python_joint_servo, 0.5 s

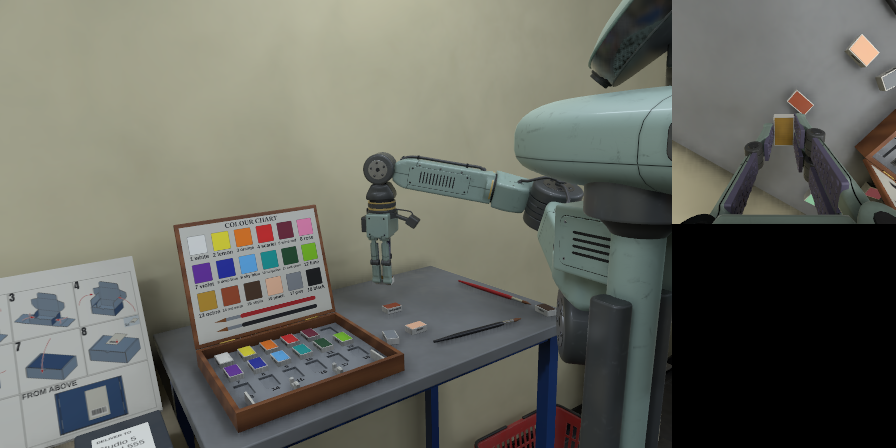R joints 42 105 -78 90 105 -102 8, 752 46 83, 1 0 -100, -69 73 -1, 24. Torso joints 575. Base. Camera -176 548 422, 90 -38 -20, -40 -92 -6
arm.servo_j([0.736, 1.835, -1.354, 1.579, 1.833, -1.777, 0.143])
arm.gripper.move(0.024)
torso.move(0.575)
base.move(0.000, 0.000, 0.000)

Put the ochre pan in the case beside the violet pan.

arm.servo_j([0.598, 1.879, -1.354, 1.729, 1.911, -1.725, 0.616])
arm.gripper.move(0.014)
